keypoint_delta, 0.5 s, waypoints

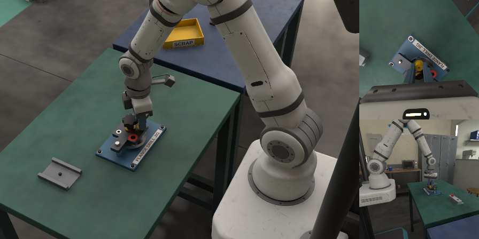R -115 1023 978, 0 100 0, 30 0 -96, 18. Base. Camera 1099, 0 72 69, 100 0 0

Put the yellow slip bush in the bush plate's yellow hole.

R500504500495501514504501486 B500500500
